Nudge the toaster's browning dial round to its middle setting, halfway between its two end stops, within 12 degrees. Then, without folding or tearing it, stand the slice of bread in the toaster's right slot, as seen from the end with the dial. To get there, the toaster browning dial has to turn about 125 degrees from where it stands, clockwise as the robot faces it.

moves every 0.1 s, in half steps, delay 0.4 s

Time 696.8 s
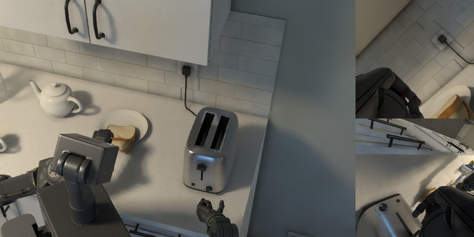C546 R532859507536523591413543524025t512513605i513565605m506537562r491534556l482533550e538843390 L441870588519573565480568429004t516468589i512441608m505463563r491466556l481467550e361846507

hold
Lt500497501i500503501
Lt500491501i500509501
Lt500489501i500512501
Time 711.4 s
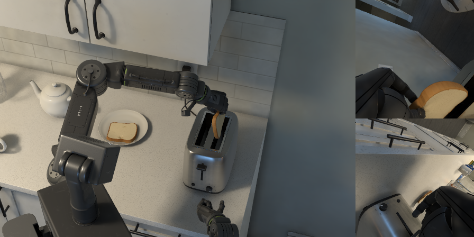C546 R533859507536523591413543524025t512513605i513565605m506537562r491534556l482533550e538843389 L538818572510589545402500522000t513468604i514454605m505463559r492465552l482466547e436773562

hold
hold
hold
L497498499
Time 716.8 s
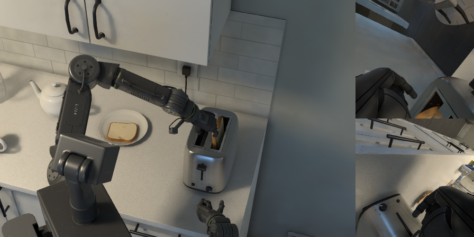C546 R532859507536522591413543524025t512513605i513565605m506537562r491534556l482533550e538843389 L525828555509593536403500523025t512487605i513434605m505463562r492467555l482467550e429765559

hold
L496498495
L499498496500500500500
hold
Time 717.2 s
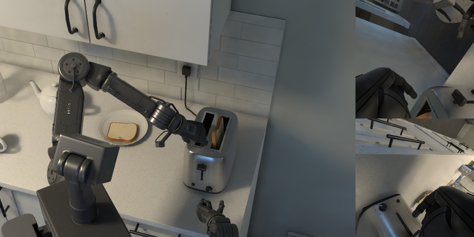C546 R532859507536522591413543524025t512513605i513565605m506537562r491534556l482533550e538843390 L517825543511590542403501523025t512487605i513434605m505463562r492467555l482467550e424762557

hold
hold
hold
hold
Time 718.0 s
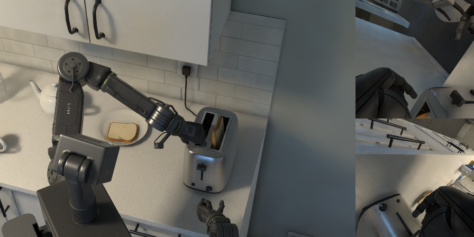C546 R532859507536523591413543524025t512513605i513565605m506537562r491534556l482533550e538843390 L517825543511590543403500523025t512487605i513434605m505463562r492467555l482467550e424761557

hold
hold
hold
hold
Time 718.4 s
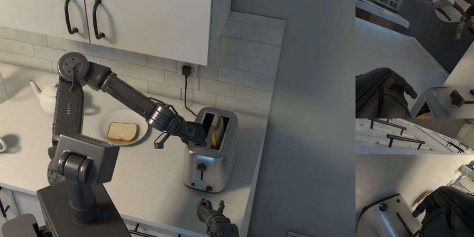C546 R532859507536523591413543524025t512513605i513565605m506537562r491534556l482533550e538843389 L517825542511590543403500523025t512487605i513434605m505463562r492467555l482467550e424761557

done
